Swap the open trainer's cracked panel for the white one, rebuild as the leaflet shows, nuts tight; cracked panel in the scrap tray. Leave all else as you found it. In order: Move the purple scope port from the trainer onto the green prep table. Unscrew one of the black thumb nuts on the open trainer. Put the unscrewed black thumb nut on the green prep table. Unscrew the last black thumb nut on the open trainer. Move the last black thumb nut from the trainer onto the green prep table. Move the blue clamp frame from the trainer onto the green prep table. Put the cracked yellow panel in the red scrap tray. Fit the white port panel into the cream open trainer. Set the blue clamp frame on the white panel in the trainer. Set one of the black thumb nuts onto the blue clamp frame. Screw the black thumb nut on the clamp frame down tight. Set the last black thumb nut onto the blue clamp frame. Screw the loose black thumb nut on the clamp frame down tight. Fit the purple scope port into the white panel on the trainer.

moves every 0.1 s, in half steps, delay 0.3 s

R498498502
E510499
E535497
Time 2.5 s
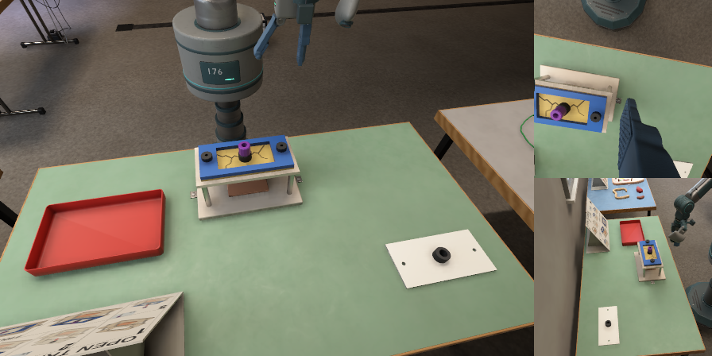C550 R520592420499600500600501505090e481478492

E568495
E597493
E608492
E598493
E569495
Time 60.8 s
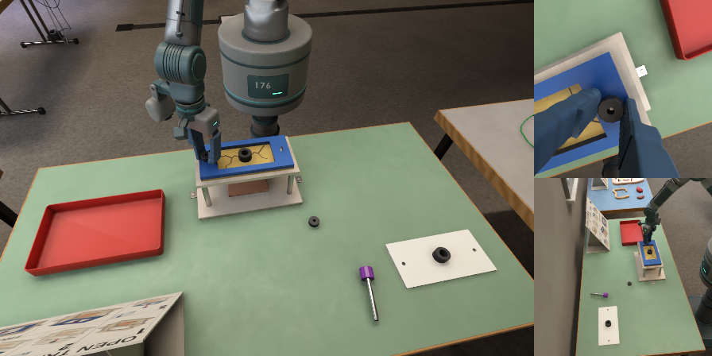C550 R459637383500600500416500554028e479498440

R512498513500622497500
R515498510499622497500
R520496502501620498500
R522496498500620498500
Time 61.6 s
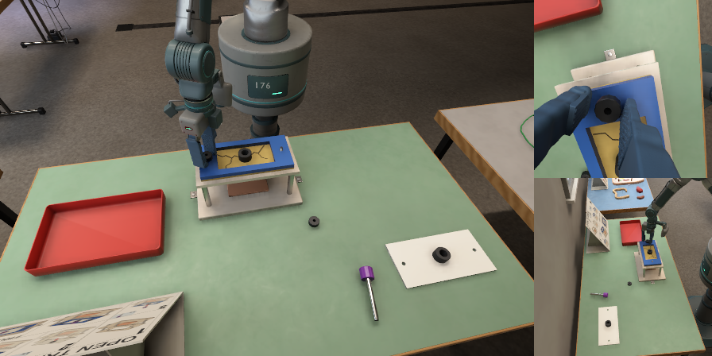C550 R464637385500600500553500585038e481496441

R507498486499620497500
R503498486500620500500
R501498484500620500500
R497496484498620500500
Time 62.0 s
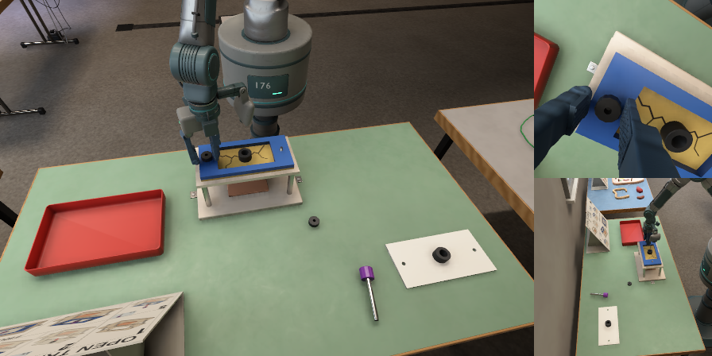C550 R466637382500600500599500517038e483497440

R492496485498620499500
R488496490499618498500
R487498490499618498500
R485498496500620500500
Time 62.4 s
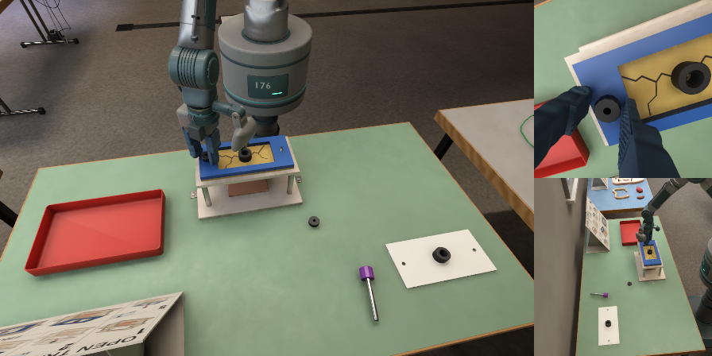C550 R465637378500600500579500438038e482499438

R485498499500620500500
R483496501500620500500
R484496505500620500500
R485498508500620500500
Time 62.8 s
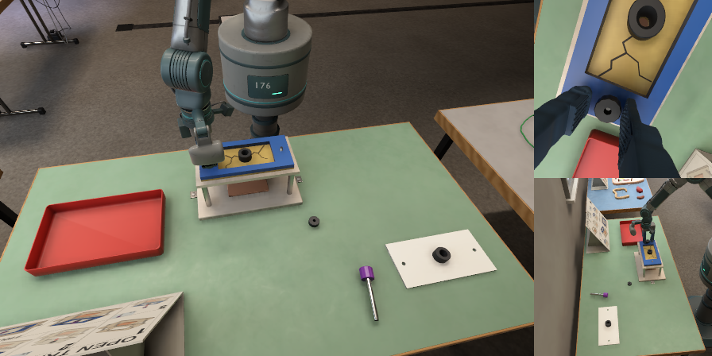C550 R462637377500600500507500400038e481500437

R488498513500618500500
R491498515500618500500
R492496518500620500500
R499496519500620500500
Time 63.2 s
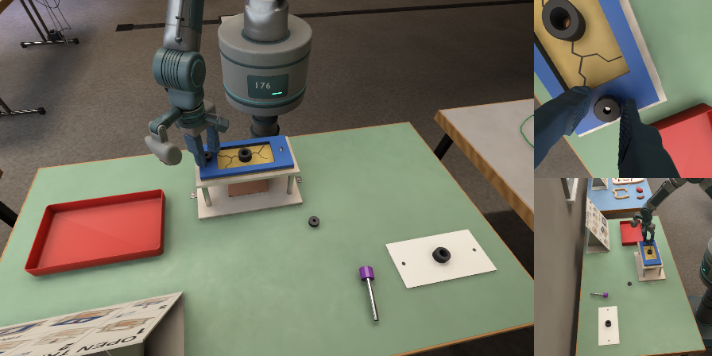C550 R458637378500600500431500428038e479500438

R504496517500612500500
R506498511500572500500
R504498506500530500500
hold
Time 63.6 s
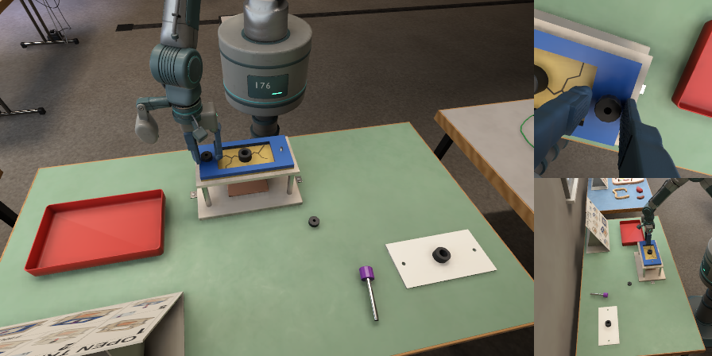C550 R457637381500600500400500502038e478499440

hold
R502496502500492500462
R502496500500478502500
R503496494500440502500
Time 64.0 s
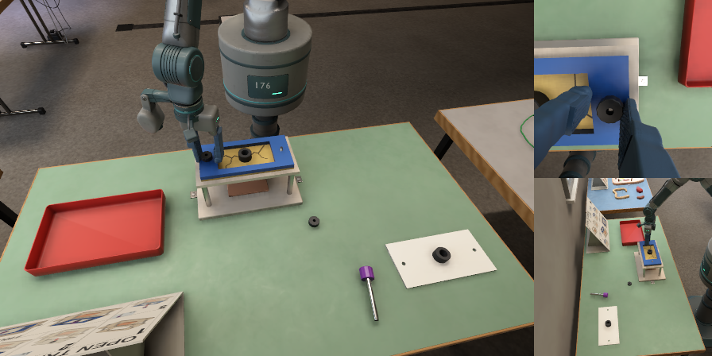C550 R458637381500600500401500515038e478499440

R503498490500404502500
R506498488500384500500
R509498490500380500500
R511496490498380499500
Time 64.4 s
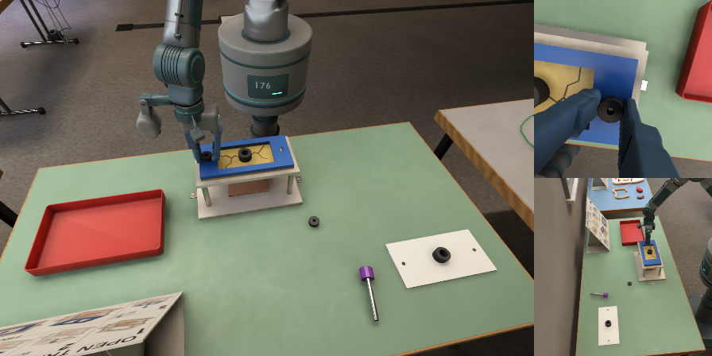C550 R458637380500600500403500478028e479499439

R513496492498382499500
R515498495500382500500
R515498498498380501500
R517498501498380501500
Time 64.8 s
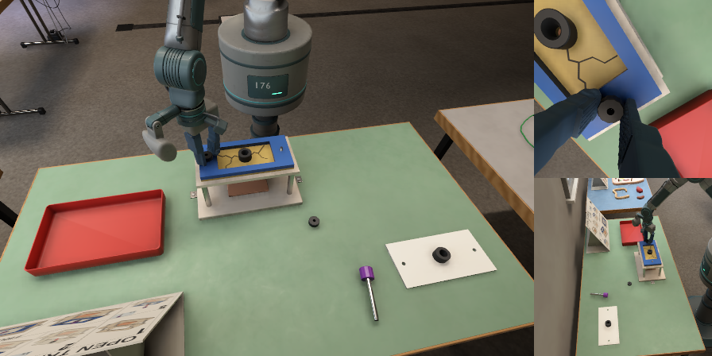C550 R460637378500600500451500413028e480500438

R516498505500380500500
R515498508500380500500
R513498511500380500500
R511498513500380500500
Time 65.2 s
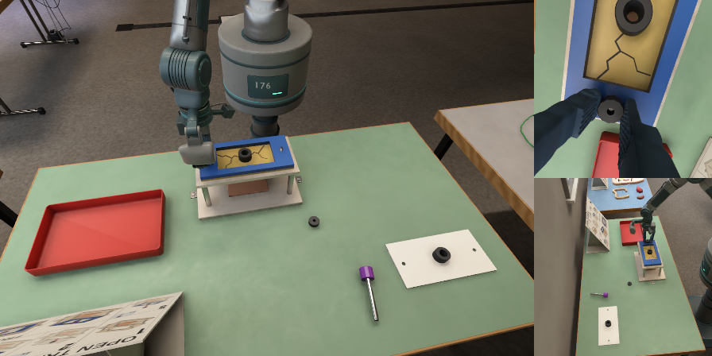C550 R462637378500600500532500405028e481500438

R510498515500382500500
R507498517500382500500
R503498518500380500500
R500498518500380502500
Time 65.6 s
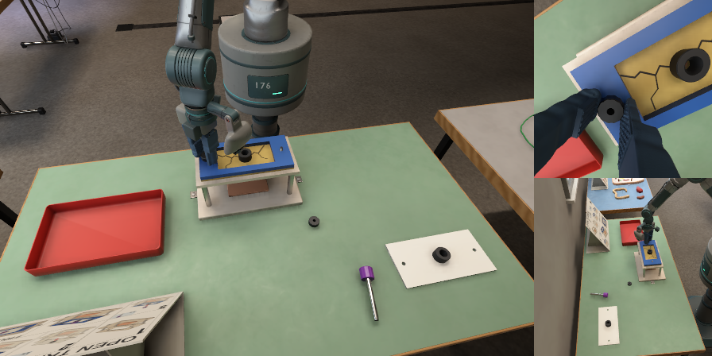C550 R465636379500600500592500460028e482498439

R498498516500380502500
R495498515500380502500
R492498514501380503500
R489498512500380503500
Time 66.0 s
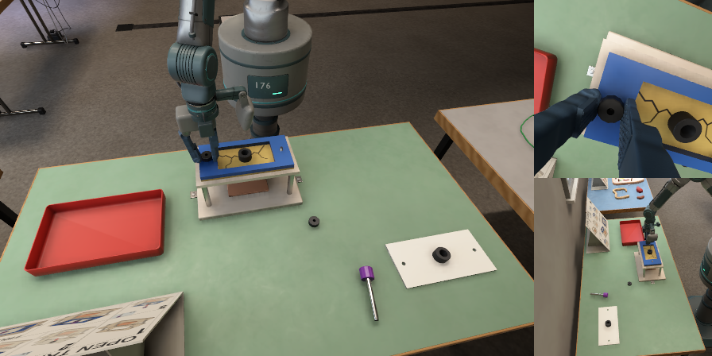C550 R465636382501600500591500541028e482497440

R487498509500380503500
R487498505498380504500
R486498502497382505500
R486498499498382504500
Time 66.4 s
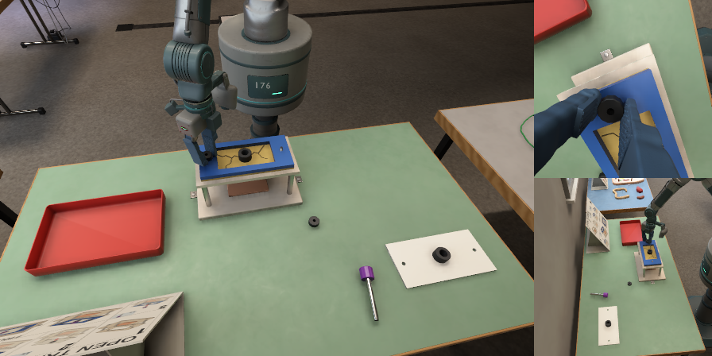C550 R463636384501600500530499595028e480497441

R486498496498380504500
R489498494497380503500
R491496492496388502500
R494498495499426501500
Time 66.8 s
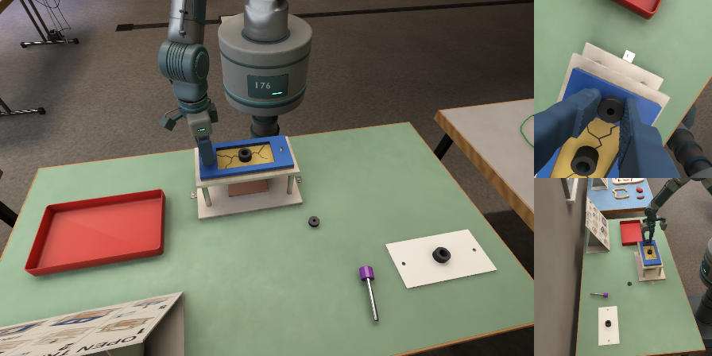C550 R460636384501600501450500587028e479497441

hold
R501498502498496501500
hold
hold
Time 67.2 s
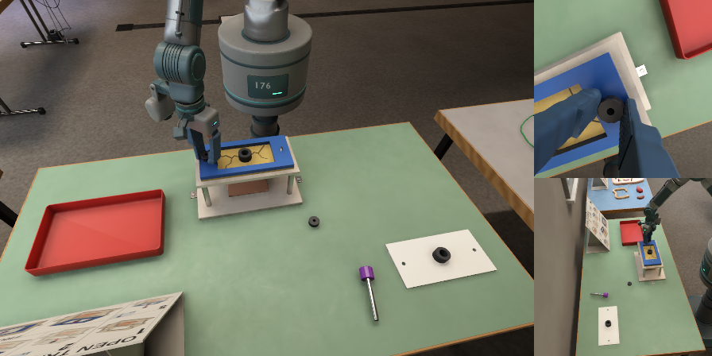C550 R458636383500600501413500549028e479498440

R499498503498508501510
R498498505498522501500
R501498511499560498500
R509496514499596498500
R516496513500616500500
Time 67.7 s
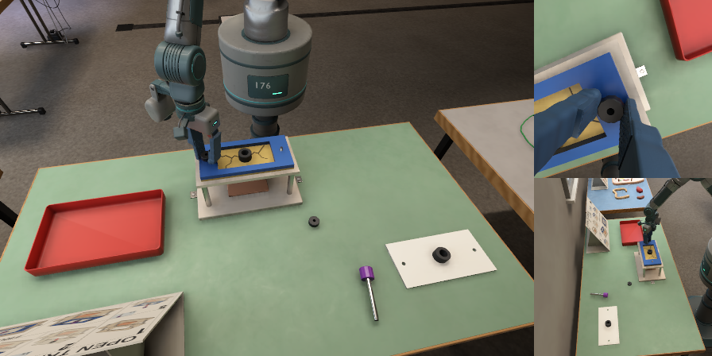C550 R458636383500600500414500552036e479498440

R520496511500618500500
R520498506500620500500
R518498503501620498500
R518498499500620498500
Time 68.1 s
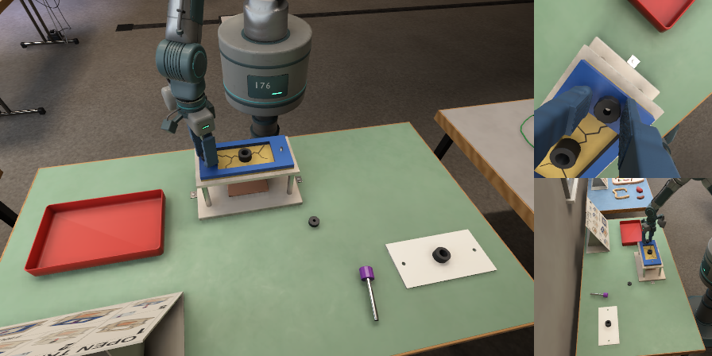C550 R460636385500600500463500593038e480497441

R518496495500620498500
R518496491499620498500
R516498488499620498500
R512498486500620500500
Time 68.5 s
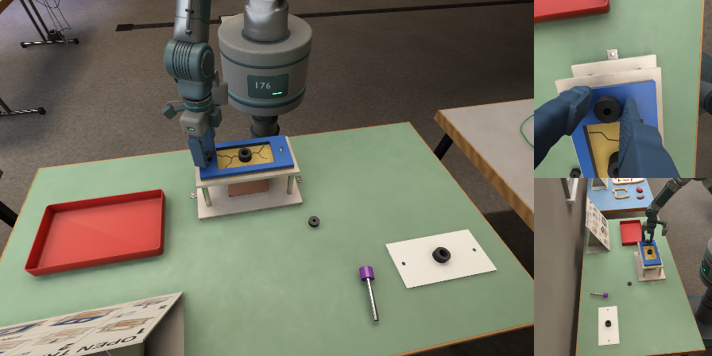C550 R463636385500600500544500590038e481496441

R507498486501620498500
R504496484501618498500
R500498486498618498500
R495496484498620500500
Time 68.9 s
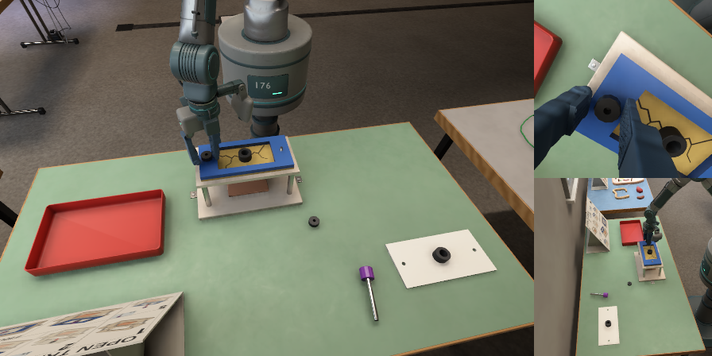C550 R466636382499600500596501527038e483497440

R493498487500620500500
R489496487500620500500
R487498490499620498500
R485498496498620499500
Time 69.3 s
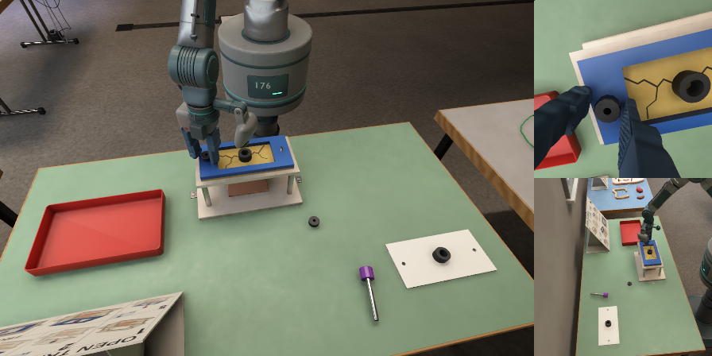C550 R465636379500600500585500447038e482499438

R485498499500620500500
R483496501500618500500
R484496505500618500500
R485498510500620500500
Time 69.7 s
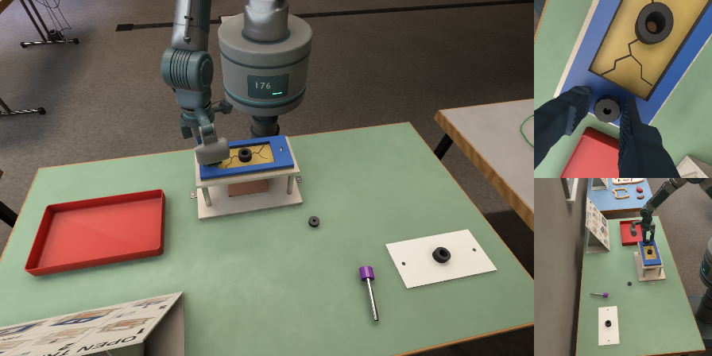C550 R462636377500600500517500401038e481500437

R488498513500620500500
R489498516500620500500
R492496518500618500500
R499496519500620500500
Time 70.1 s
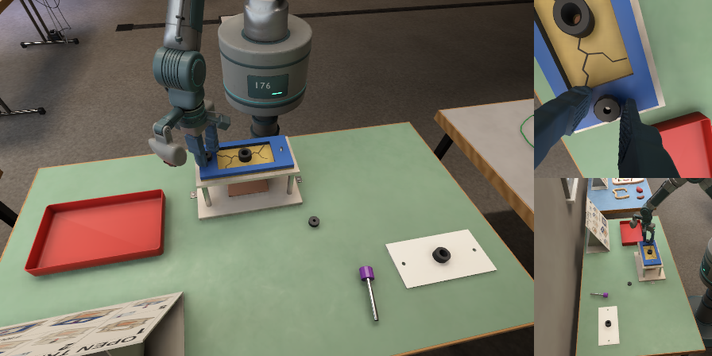C550 R459636377500600500439500421038e479500438

R504496517500612500500
R506498511500574500500
hold
hold
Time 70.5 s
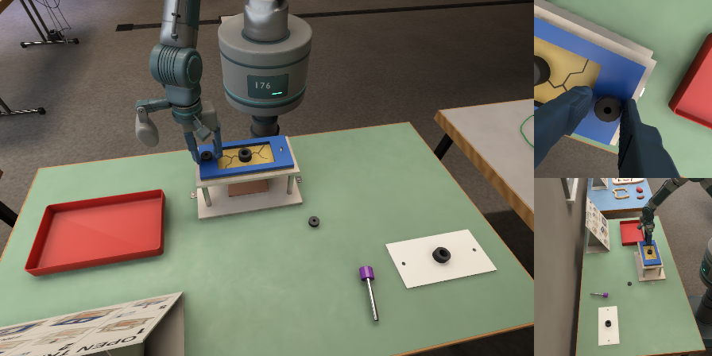C550 R457636381500600500400500493038e478499440

hold
R502496502500492500462
R502496500500478500500
R503496496500442502500
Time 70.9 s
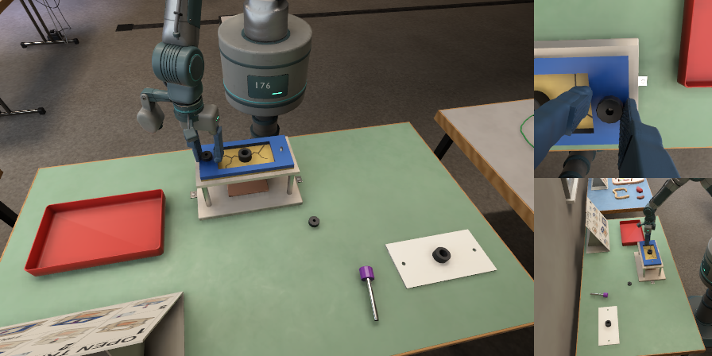C550 R458636381500600500401500515038e478498440

R505498492500406502500
R506498488500384500500
R509498490500380500500
R510498492500380500500
